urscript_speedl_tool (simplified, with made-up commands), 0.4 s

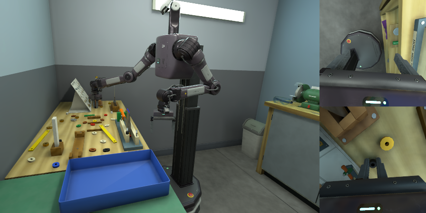R -571 457 1607, 0 100 0, 98 0 -18, 16. L 34 401 971, 0 100 0, -100 0 -8, 110. Base. Camera 1252, 1 26 97, 100 -5 0

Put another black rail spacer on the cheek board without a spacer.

right: speedl(in_tool([-0.027, 0.030, -0.092, 0.01, 0.00, -0.11]), a=5)
right: rq_move(255)
left: speedl(in_tool([0.000, 0.000, 0.000, 0.00, 0.00, 0.00]), a=5)
left: rq_move(0)
set_base([0.000, 0.000, 0.000])
